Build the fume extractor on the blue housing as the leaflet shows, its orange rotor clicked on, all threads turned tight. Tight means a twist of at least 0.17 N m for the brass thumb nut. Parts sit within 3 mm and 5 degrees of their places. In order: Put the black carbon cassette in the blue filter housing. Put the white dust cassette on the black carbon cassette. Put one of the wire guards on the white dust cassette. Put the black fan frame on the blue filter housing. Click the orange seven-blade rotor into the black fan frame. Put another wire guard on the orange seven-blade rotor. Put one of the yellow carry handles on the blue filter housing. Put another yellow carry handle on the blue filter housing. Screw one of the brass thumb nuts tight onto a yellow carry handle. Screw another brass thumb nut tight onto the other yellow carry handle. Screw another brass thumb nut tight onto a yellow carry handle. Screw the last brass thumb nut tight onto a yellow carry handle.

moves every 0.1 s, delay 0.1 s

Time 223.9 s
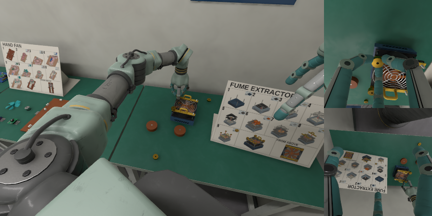C547 R577553303500600500421500562142t500418647i571541647m429541647e613512245 L524637404500600500597500525018t500517646i515490646m485494646e475564354 E538546

hold
hold
L499497498500502500500m522500489
hold
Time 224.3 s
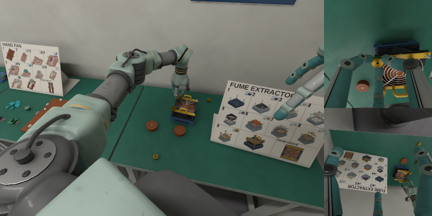C547 R577553303500600500421500562142t500418647i571541647m429541647e613512245 L523637404500600500600500510018t500517646i515491646m485494646e475564354 E538546

hold
Li487519489
Lt500490495i488511492m516504492
L499495498t500497499i496505498m506500498
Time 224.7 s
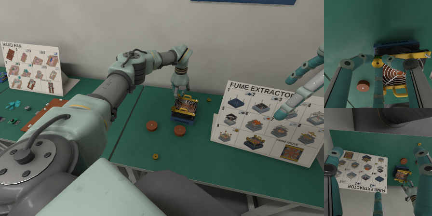C547 R577553303500600500421500562142t500418647i571541647m429541647e613512245 L523637404500600499600500509018t500517646i515491646m485494646e475564354 E538546

L499495498500496500500t500501500i500499500m499499500
L500495497500477500500t500502500i502499500m499498500
L500495497500455500500t500503500i503499500m498498500
L500497497500438500500t500504500i504498500m497498500
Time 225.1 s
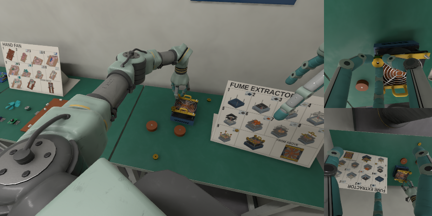C547 R577553303500600500421500562142t500418647i571541647m429541647e613512245 L523636404500600500597500523022t500519646i516489646m483493646e475564354 E538546

L499499497500431500500t500505500i505498500m495496500
L499500498500429500500m496496500
L499501497500432500500
L500500497500451500500m499498500
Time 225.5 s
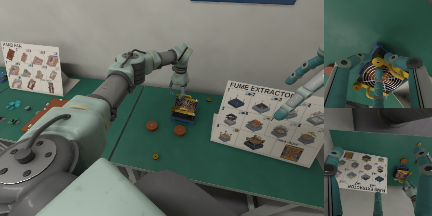C547 R577553303500600500421500562142t500418647i571541647m429541647e613512245 L524636404501600500553500585033t500524646i521487646m479489646e474565354 E538546

L500499497
hold
hold
hold
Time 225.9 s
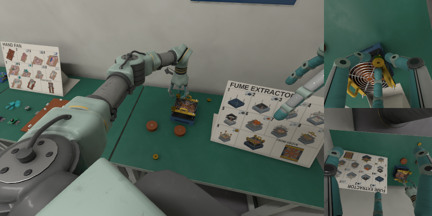C547 R577553303500600500421500562142t500418647i571541647m429541647e613512245 L524636404501600500523500597034t500525646i522487646m478488646e474566354 E538546

hold
hold
hold
L500499498
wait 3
L499499498t500497500i497502500m503502500
Lt500496500i496503500m504502500
L499499499m504502500
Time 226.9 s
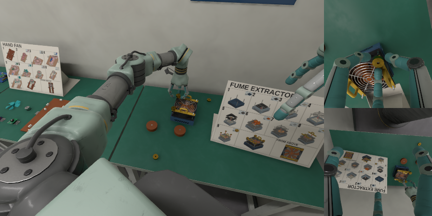C547 R577553303500600500421500562142t500418647i571541647m429541647e613512245 L524637404501600500523500597032t500523646i521488646m479488646e474566354 E538546

Lt500496500i496503500m504502500
L500498498t500496500i496502500m504502500
Lt500496500i496502500m504502500
Lt500496500i499500500m501500500
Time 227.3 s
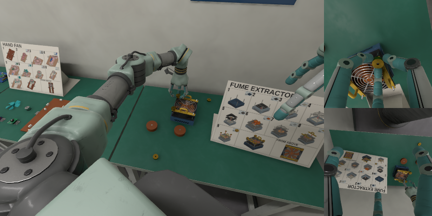C547 R577553303500600500421500562142t500418647i571541647m429541647e613512245 L523637405501600500523500597022t500519646i517491647m483490647e475566354 E538546

Lt500498499i495503498m504502498
Lt500492496i488507494m512507494
Lt500487493i481511489m518511489
L500498498500502500500t500486493i481511488m519511489
L500498498501515500500i481510489
L500497498501531500500i482509489
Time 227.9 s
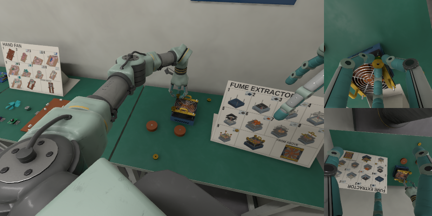C547 R577553303500600500421500562142t500418647i571541647m429541647e613512245 L523637405500600500527500596018t500517646i515492646m485492646e475566354 E538546

L500497497501543500500t500492496i487506493m513507493
L500497497500545500500t500491496m515506493
L500497497500533500500t500491496i490508494m515504493
Lt500489495i490511494m518503492
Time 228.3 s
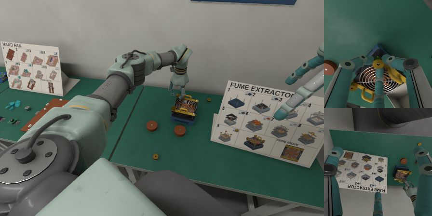C547 R577553303500600500421500562142t500418647i571541647m429541647e613512244 L524637404501600500568500574019t500517646i512489646m483495646e475565354 E538546

Lt500488494i488514492m520503491
L499497498500502500500t500487494i486516490m521503490
Li486517489m521502490
hold
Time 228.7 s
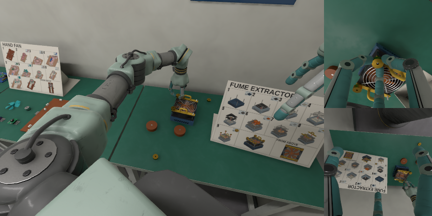C547 R577553303500600500421500562142t500418647i571541647m429541647e613512245 L523637405501600500572500570018t500516646i513488646m484496646e475565354 E538546

Li487518489m521501490
L499497498500507500500
L499497498500520500500
L499497498500525500500i487519489m522500490
L499497498501519500500
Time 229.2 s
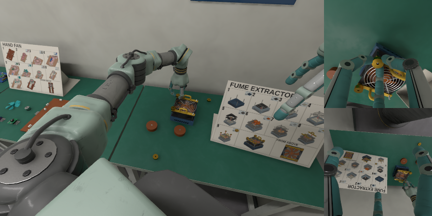C547 R577553303500600500421500562142t500418647i571541647m429541647e613512245 L523637405501600499579500561018t500516646i513489646m484496646e475565354 E538546

L499497497501510500500i488521489m523498490
hold
Lt499487493i489522489m523496490
hold
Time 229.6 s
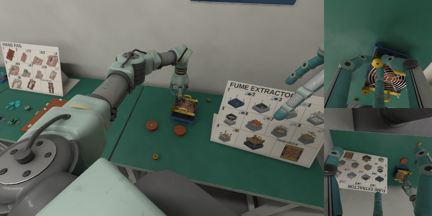C547 R577553303500600500421500562142t500418647i571541647m429541647e613512245 L523637405500600500586500551017t500517646i513489646m485496645e474565354 E538546

L499497498500502500500
L499497498500508500500
L499497498500513500500t499487493i488522488m522495490
L499497498500512500500
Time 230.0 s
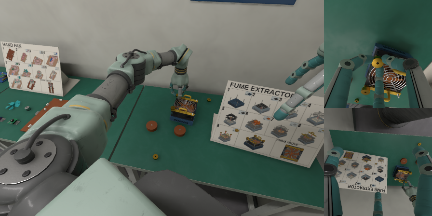C547 R577553303500600500421500562142t500418647i571541647m429541647e613512245 L523637405500600500588500547017t500517646i515490646m485495645e474564354 E538546

L499498498500508500500
hold
hold
hold
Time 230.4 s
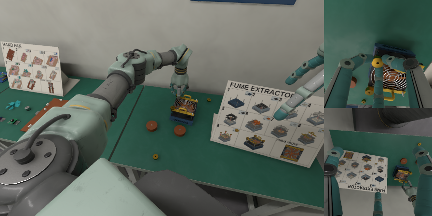C547 R577553303500600500421500562142t500418647i571541647m429541647e613512245 L523637405500600500592500539018t500517646i516491646m486494645e475564354 E538546

L499497497500511500500
L499497497500519500500
L499497497500518500500
L500497498500511500500
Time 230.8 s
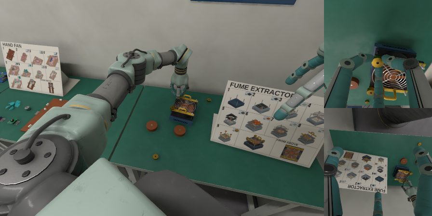C547 R577553303500600500421500562142t500418647i571541647m429541647e613512245 L523637405500600500596500528018t500517646i516492646m486494645e475564354 E538546

Lm520497491
hold
hold
L499497497
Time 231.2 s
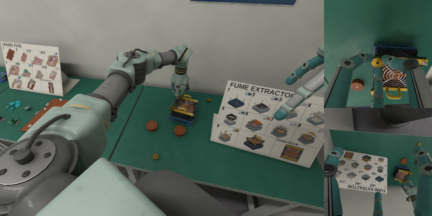C547 R577553303500600500421500562142t500418647i571541647m429541647e613512245 L523637405500600500597500523018t500517645i516492646m486494645e475564354 E538546

hold
hold
hold
L499497497500508500500
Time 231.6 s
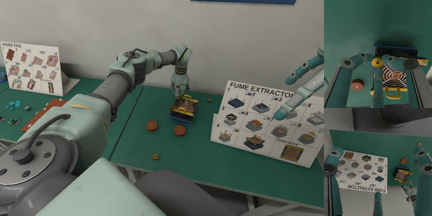C547 R577553303500600500421500562142t500418647i571541647m429541647e613512244 L523637405500600500597500523018t500517646i517492646m486494645e475564354 E538546

L499498497500514500500i485519488m519497492
L499497497500514500500
hold
hold
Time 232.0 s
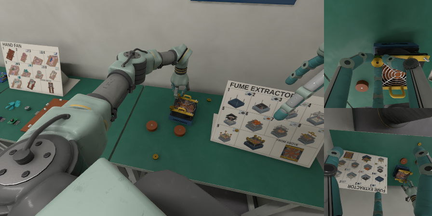C547 R577553303500600500421500562142t500418647i571541647m429541647e613512245 L523637405500600499599500510018t500517645i517492646m487493645e475564354 E538546

hold
hold
Lt500493497i491509495m508501497
L500496497500497500500t500499500i499500500m500501500
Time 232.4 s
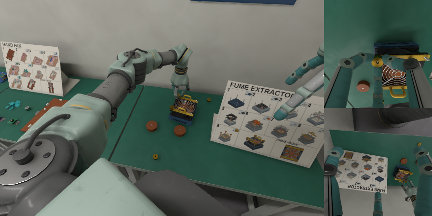C547 R577553303500600500421500562142t500418647i571541647m429541647e613512244 L523637405500600499600500510018t500517646i517492646m487493645e475564354 E538546

L500495497500477500500t500501500i501499500m499499500e506507498
L500496497500455500500t500502500i503499500m498498500e506508498
L499497497500438500500t500503499i503499499m497497499
L499498498501431500500t500505500i503498499m495496500
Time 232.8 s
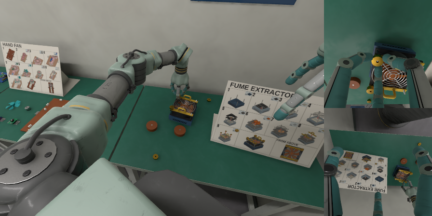C547 R577553303500600500421500562142t500418647i571541647m429541647e613512245 L524636405500600499588500548024t500520646i520491647m485492645e475565354 E538546

L499500498500429500500t500506500i503497500m495496501
L500500498500432500500i502498500m496497501
L499500498500452500500t500501500i500498500m497498501
L500500497500474500500
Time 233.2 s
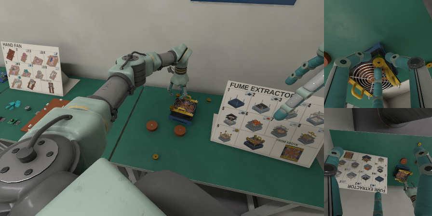C547 R577553303500600500421500562142t500418647i571541647m429541647e613512245 L524637405501600500530500595034t500526646i522488647m480488646e475567354 E538546

hold
L500498497
hold
hold
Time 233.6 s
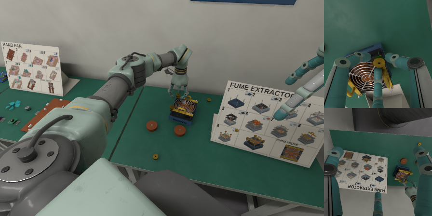C547 R577553303500600500421500562142t500418647i571541647m429541647e613512245 L524637405501600500522500597034t500525646i522487646m479488646e475567354 E538546

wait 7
L499498499t500496500i496502500m504502500
L500498500
L500498500i496502500m504502500
Lt500496501i496503500m504503500
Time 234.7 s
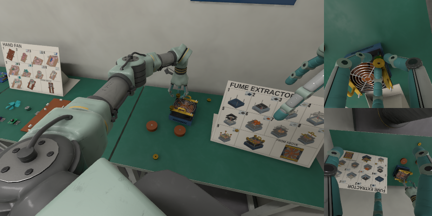C547 R577553303500600500421500562142t500418647i571541647m429541647e613512245 L524637405501600500522500597026t500521646i518489646m482489646e475567354 E538546

Li496503500m504503500
Lt500496500i496503500m504503500
Lt500499500i499501500m501500500
Lt500494497i492504496m508504496
Lt500488494i485508491m515508491
L500498498500502500500t500484492i481511488m519511488
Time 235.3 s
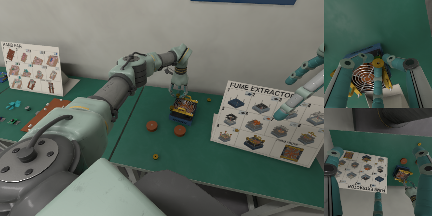C547 R577553303500600500421500562142t500418647i571541647m429541647e613512245 L523637405501600500522500597020t500518647i516491647m485491647e476567354 E538546

L500497498500516500500
L500497497501531500500t500486493
L500497497501543500500i483510490
L500497497500545500500m519509489
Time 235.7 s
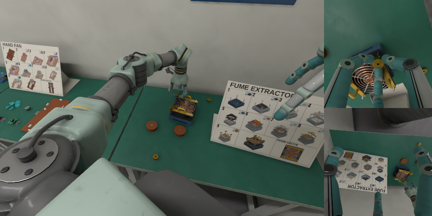C547 R577553303500600500421500562142t500418647i571541647m429541647e613512245 L523637405500600500542500591018t500517646i513490646m484493646e475567353 E538546

L500497497500533500500i486513490m520507489
Lt500491496i492512494m515501494
Lt500490495i491515493m518500493
L499497498500502500500t500488494i490517491m520500491
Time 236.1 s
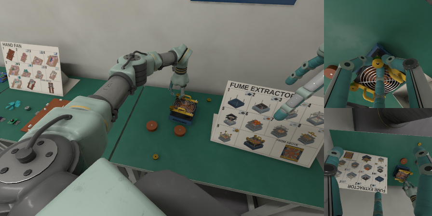C547 R577553303500600500421500562142t500418647i571541647m429541647e613512245 L523637405500600500571500570018t500517646i512487646m484497645e475566354 E538546

Lt500487494i488519490m522500490
hold
Li489520490m522499490
L499497498501505500500m523499490
